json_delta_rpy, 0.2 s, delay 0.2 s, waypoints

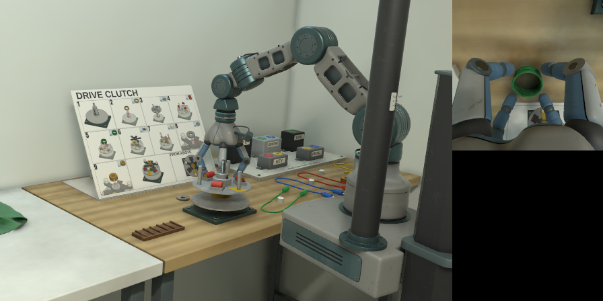R 597 51 853, 0 0 -100, 56 83 0, 68, tips 0 -44 157, 43 0 157, 0 43 158, -44 0 157. Base. Camera -763 976 1315, 80 -55 -23, -55 -83 7

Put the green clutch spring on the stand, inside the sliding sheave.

{"arm": {"position": {"x": -0.3, "y": -0.3, "z": 1.1}, "rotation": {"roll": 0.0, "pitch": -0.1, "yaw": 0.0}, "grip": 0.32, "thumb": {"thumb_x": 0.0, "thumb_y": 9.1, "thumb_z": 0.0}, "index": {"index_x": -8.7, "index_y": 0.0, "index_z": 0.0}, "middle": {"middle_x": 0.0, "middle_y": -8.7, "middle_z": 0.0}, "ring": {"ring_x": 8.7, "ring_y": 0.0, "ring_z": 0.0}}, "base": {"forward": 0.1, "left": 0.0, "turn_left": 0.0}}
